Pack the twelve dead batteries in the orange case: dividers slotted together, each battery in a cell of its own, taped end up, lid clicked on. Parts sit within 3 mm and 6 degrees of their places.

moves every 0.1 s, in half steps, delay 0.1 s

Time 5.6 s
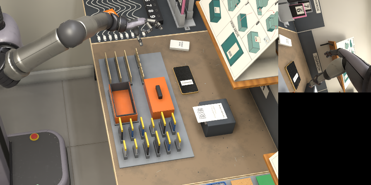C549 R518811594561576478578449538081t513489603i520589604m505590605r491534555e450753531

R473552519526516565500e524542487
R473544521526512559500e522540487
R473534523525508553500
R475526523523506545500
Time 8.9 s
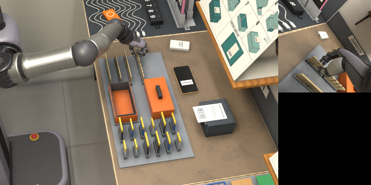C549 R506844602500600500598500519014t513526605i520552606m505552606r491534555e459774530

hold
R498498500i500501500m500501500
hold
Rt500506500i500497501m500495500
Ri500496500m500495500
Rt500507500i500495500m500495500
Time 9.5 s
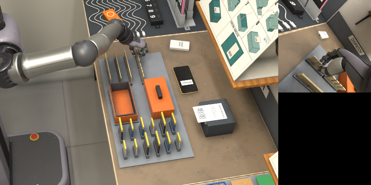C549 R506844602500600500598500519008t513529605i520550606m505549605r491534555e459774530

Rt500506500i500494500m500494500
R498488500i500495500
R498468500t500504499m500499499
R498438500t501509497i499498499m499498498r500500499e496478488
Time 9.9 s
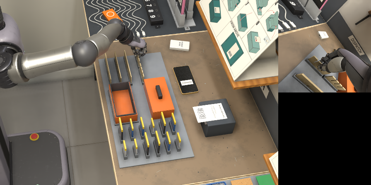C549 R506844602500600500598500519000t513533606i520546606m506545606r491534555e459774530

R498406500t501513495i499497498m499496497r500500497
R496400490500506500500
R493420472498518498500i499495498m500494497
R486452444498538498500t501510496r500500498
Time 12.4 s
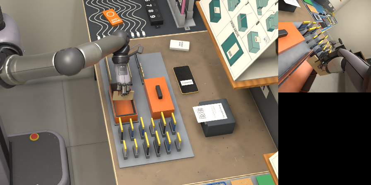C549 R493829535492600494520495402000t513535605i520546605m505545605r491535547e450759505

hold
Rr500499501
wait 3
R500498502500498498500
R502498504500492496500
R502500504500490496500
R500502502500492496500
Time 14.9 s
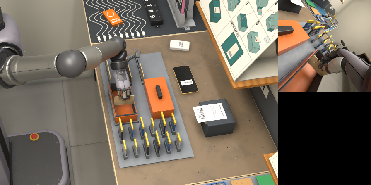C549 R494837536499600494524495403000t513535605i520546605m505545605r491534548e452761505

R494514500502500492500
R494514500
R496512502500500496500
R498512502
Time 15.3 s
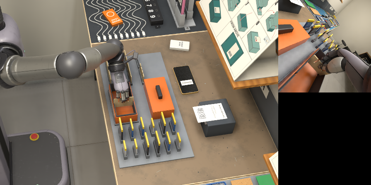C549 R493839535503600495524495403000t513535605i520546605m505545605r491534548e452762504

R498512502
R500514502
R498514502
R498514502
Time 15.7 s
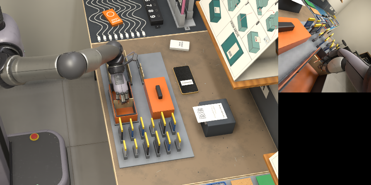C549 R493841535504600495524494403000t513535605i520546605m505545605r491534548e452762504

R498510500
hold
hold
Rr500499500
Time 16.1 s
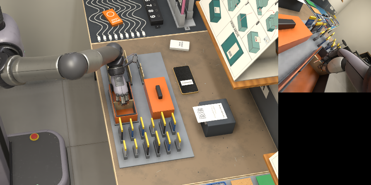C549 R493843535504600495524494403000t513535605i520546605m505545605r491534548e453763505

Rt500505498i500498499m500498499
R500496502t500499500i500501500m500501500r500501500
Rt500498500i500502500m500502500r500501500
R500490502t500497500i500503500m500503500
R498476502t500497500i500504500m500504500
R498462502500498500500t500494500i500504500m500504500r500499502
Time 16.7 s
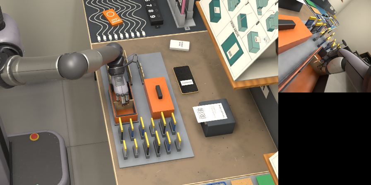C549 R493842535504600495524494403005t513531605i520549605m505549605r491534548e452763504

R500460510500492500500r500499505
R507470522500480500500t500497500
R515482546500456502500r500500504
R526492567502434502500r500501503
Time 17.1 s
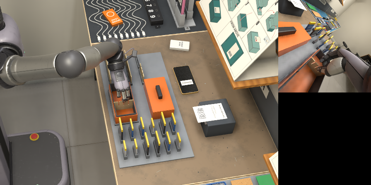C549 R494837537504600496530495405012t512527605i520552605m505551605r491533553e451761504

R532496583502418502500
R536498589502410502500
R537498593502408502500r500500501
R537498593502406502500
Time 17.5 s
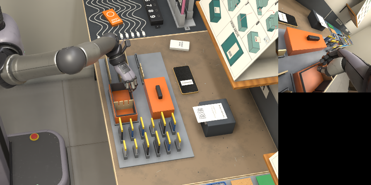C549 R499837550503600498569496428012t513527605i520552605m505551605r491534555e452760507

R537498593502406504500
R537498593500406504500
R539498593500406504500
R537500591500410502500
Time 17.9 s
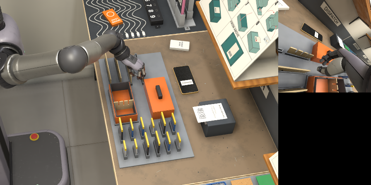C549 R505837566501600500596499474012t513527605i520552605m505551605r491534555e452760509

R532504577500424502500
R524510557500442500500
R513508534500466500500
R504504516
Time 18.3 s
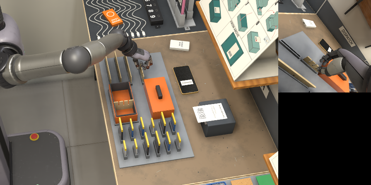C549 R511838578500600499598500518012t513527605i520552605m505551605r491534555e455765512

R500500506
hold
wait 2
R498504500
R498512500
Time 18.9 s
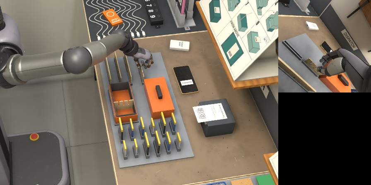C549 R511838579500600500598500519012t513527605i520552605m505551605r491534555e455765513

R498522502
R498528502e508520500
R498528502e508522500
R498522502e506518498
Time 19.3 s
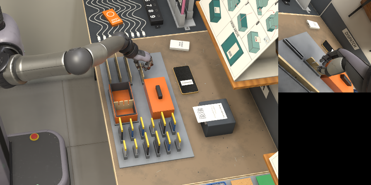C549 R511842579500600500598500519012t513527605i520552605m505551605r491534555e456766513

R498512500e502508500
Re500502500
hold
hold
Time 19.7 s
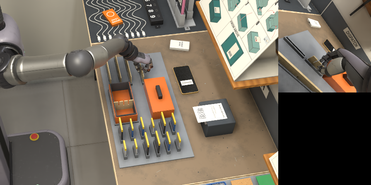C549 R511844579500600500598500519012t513527605i520552605m505551605r491534555e457769513

hold
Rt500506500i500495500m500495500
hold
Rt500506500i500494500m500495500
Rt500506500i500494500m500495500
R498488502i500494500m500495500
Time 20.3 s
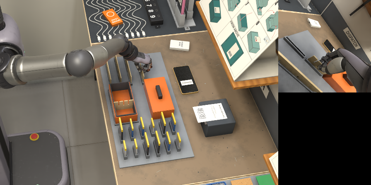C549 R511844579500600500598500519002t513532605i520547606m505547605r491534555e456769513

R498468502t500505498i499498499m500498499
R496440498500504500500t501510496i498497498m499497498r500500498
R492414492500512500500t501511495m499497497
R483414478500532498500t501512496i499494498m499494497r500500497
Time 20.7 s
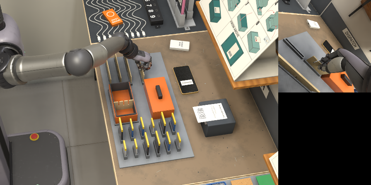C549 R511840579500600500598500519000t512533605i520545606m506545606r491534555e456767512

R471438465498556498500
R463468451496578498500r500500498
R458488443494590498500
R456494439492594498500r500500498
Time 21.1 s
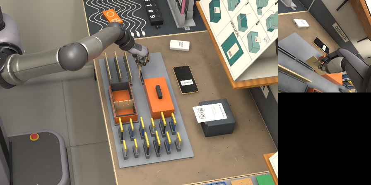C549 R507829574501600499600499493000t512534605i521545606m505545605r491534552e452759512

R456498437492596500500
R456498437492596500500
R456500437492596502500r500501498
R456500437492596502500
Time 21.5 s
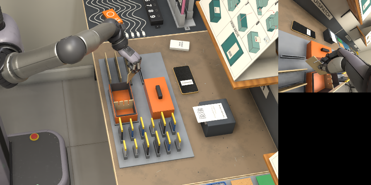C549 R500829562499600495578498437000t512534605i521544606m505545605r491534550e451755516

R456500437492596504500
R460498445494586504500r500501498
R469498455496570504500
R477498471496548502500
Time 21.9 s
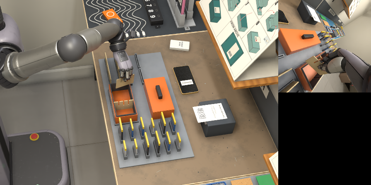C549 R493829552494600494535496406000t512534605i521544606m505545605r491535548e452756517

R488500484
R494500494498510500500
hold
hold
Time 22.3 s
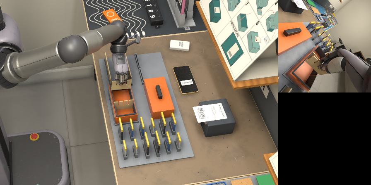C549 R491829549492599493520495402000t512534605i521544606m505545605r491536547e452757517

R498498502r500499500
Rt501509497
hold
Rr500499501
hold
Ri498495498
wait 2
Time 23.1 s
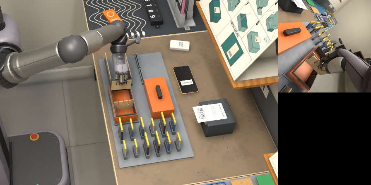C549 R491829549492599493520495402000t512534605i520544606m505545605r491534548e452757517

hold
R498500502500502500500
R500502502500504498500
R500506502498506498500
R500510500
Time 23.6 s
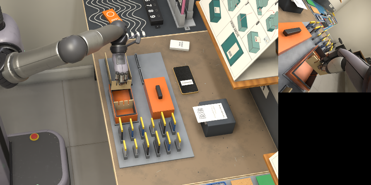C549 R491829549492599494519495402000t512534605i520544606m505545605r491534548e452757517

R498512500
R498514500
R498514502
R498514502
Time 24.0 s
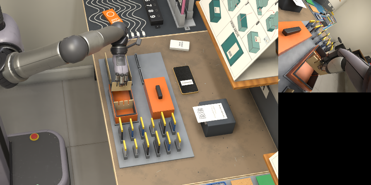C549 R491831549493599493517494402000t512534605i520544606m505545605r491534548e453758518

R500512502
R502510502
R502508502
R500508502
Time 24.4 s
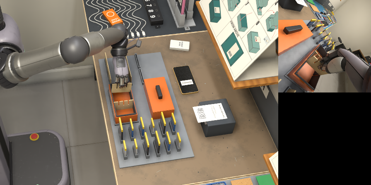C549 R491833549493599493517494402000t512534605i520544606m505545605r491534548e453759518

R498510502502500496500
R494512500502500494500
R492512500502500492500
R492512500502500492500
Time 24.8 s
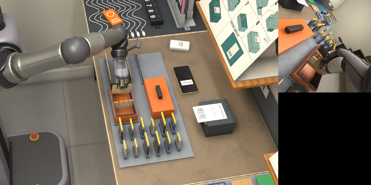C549 R491835549494600493517494402000t512534605i520544606m505545605r491534548e453760518

R492512500502500492500
R492512500502500490500
R494512500502500492500
R496512500
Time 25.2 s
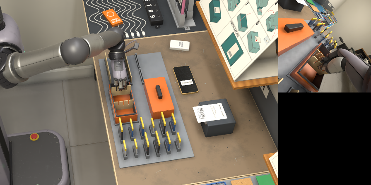C549 R490838549499600494517495402000t512534605i520544606m505545605r491534548e453760518

R496514500
R498514500500500498500
R498514502
R498514502
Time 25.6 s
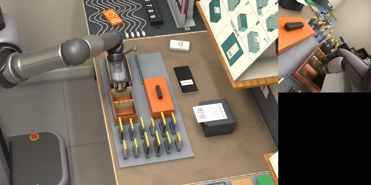C549 R490840549502600495517495402000t512534605i520544606m505545605r491534548e454761518

R498514502
R498514500
R498510500
R498506500
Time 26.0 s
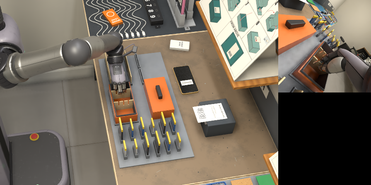C549 R490843549502600495517495402000t512534605i520544606m505545605r491534548e454762518

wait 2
Rt500504499i499497499m500497499
R498498502t499500500i500499500m500499500
R498496502t500499500i500502500m500502500
R498490502t500497500i500503500m500503500
R500474502t500496499i500505500m500504499
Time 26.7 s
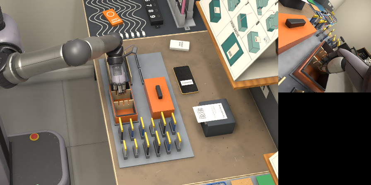C549 R490843549502600495517495402001t512532605i520545606m505546606r491534548e454762518

R498454504500496500500t500494500i500506500m500506500r500500502
R496444516500480500500t501496500m500504500r500500504
R495448532500458500500r500499505
R493464552502436500500r500500505
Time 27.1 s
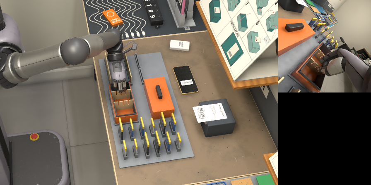C549 R490838549502600495520495402011t512527605i520551606m505551605r491534550e453759517

R492482566502418502500
R490492572502410502500
R490496576502406502500r500500501e496492492
R490498576502406502500
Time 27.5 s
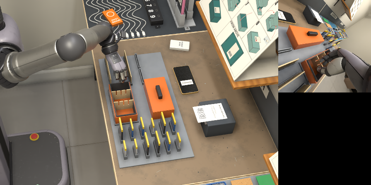C549 R489833559503600497558496418012t513527605i520552606m505552605r491534555e451755517

R490500576502404504500
R490500574502404504500
R490498574502406504500
R490502574500408502500
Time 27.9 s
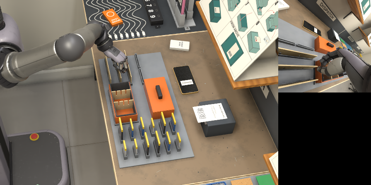C549 R488833571502600499592498460013t513527605i520552606m505552605r491534555e450754516

R490508570500412502500
R492522556500432502500
R495530536500454502500
R498526518500476500500
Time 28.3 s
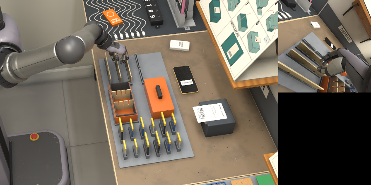C549 R486835583500600500600500510013t513527605i520552606m505552605r491534555e451756514

R498516508
hold
hold
hold
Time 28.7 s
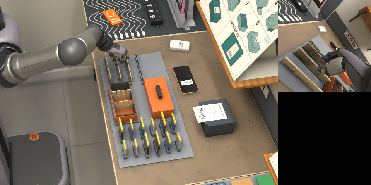C549 R486838585500600500598500520013t513527605i520552606m505552605r491534555e452758515

R498504500
R498510500
R498518500
R498524502
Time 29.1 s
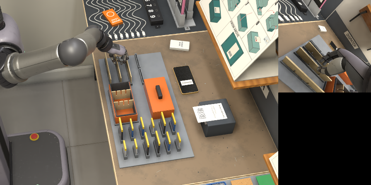C549 R486840585500600500598500520013t513527605i520552606m505552605r491534555e452758515

R498524502
R500520502
hold
hold
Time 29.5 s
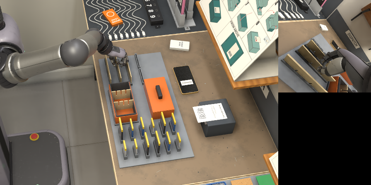C549 R486843585500600500598500520013t513527605i520552606m505552605r491534555e453760516

R498500500
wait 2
Rt500507500i500494500m500495500
hold
Rt500507500i500493500m500495500
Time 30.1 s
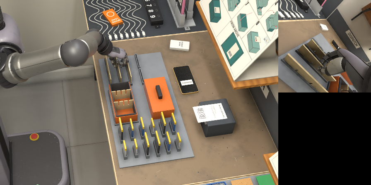C549 R486844585500600500598500520008t513529605i520550606m505550605r491534555e454760516

Rt500506499i500493499m500495500
R498488500t500502499m500495500
R498468500t500505498i499497499m500499499
R498440498500504500500t501510496i498496498m500498498r500500499e484474482
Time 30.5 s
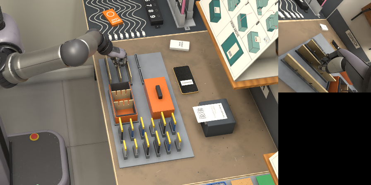C549 R486843585500600500598500520000t513532605i521544606m505545606r491534555e453760516

R498412496500512500500t501514496i498496498r500500497e475462479
R498410486500532500500t501512496m500497498
R499432474500556500500i499495498m500496498
R499462464500576500500t501509497i499494498r500500498
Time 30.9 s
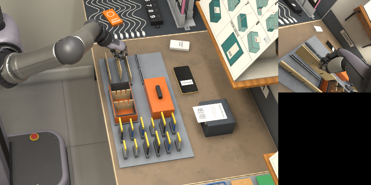C549 R486829583500600500600500505000t513535605i520545606m505546605r492534552e449753514

R501484458500586498500r500500498
R501494456498590498500
R501498454498592498500r500500498
R499498454498594498500
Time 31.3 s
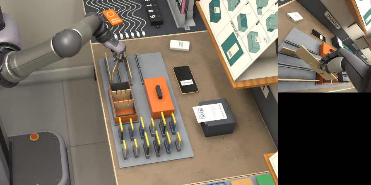C549 R486827576501600500593500462000t513534605i520545606m506546605r492534551e448751517

R499500454498594498500r500501498
R499500454498594498500
R499500454498592500500
R499498454496592500500t502510497r500501499
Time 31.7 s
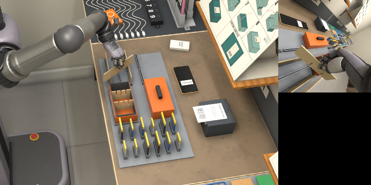C549 R486827568501600499554499416000t513534605i520545606m506546605r491535549e449752524

R499498454496592500500
R501498454496594500500
R501500456498594500500
R501500454498594500500m499495497r500501499e508512504
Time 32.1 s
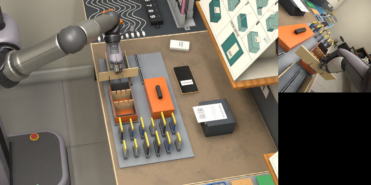C549 R486827561500600497510497401000t513534605i520545606m506546605r491535548e451754525

R499500454498592500500e506510500
R499498454496592500500
R499498454498592500500
R501498454498592502500
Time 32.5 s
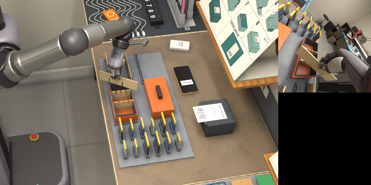C549 R487827553498600496458496410000t513534605i520545606m505546605r491536547e452756525

R501498452498592502500
R501498454498592502500
R499498454498592502500
R499502458498584502500
